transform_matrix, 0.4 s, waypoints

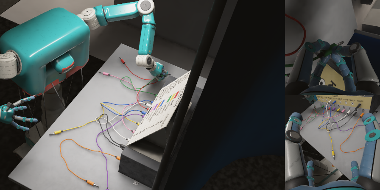R 296 -348 301, 41 83 -38, 24 -51 -83, 126, tips 0 -73 123, 73 0 123, 0 73 123, -73 0 123. L 481 446 122, 32 63 -71, -40 77 50, 10, tips 0 7 117, 16 0 123, 0 -16 122, -5 0 116. Base. Camera 1134 -842 1513, -34 57 -74, 77 63 13
right matrix: 0.878 0.242 0.414 0.296 -0.249 -0.506 0.825 -0.348 0.409 -0.828 -0.384 0.301; gripper: 0.126; thumb: 0.000 -0.073 0.123; index: 0.073 0.000 0.123; middle: 0.000 0.073 0.123; ring: -0.073 0.000 0.123
left matrix: -0.859 -0.401 0.319 0.481 -0.124 0.766 0.631 0.446 -0.497 0.502 -0.707 0.122; gripper: 0.010; thumb: 0.000 0.007 0.117; index: 0.016 0.000 0.123; middle: 0.000 -0.016 0.122; ring: -0.005 0.000 0.116
base: 0.000 0.000 0.000

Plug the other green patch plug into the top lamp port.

right matrix: 0.878 0.241 0.414 0.296 -0.249 -0.507 0.825 -0.348 0.409 -0.827 -0.385 0.301; thumb: 0.000 -0.072 0.124; index: 0.072 0.000 0.123
left matrix: -0.816 0.000 0.578 0.475 0.292 0.862 0.413 0.337 -0.498 0.506 -0.704 0.177; gripper: 0.000; thumb: 0.000 0.002 0.114; index: -0.007 0.000 0.108; middle: 0.000 0.006 0.108; ring: 0.003 0.000 0.110
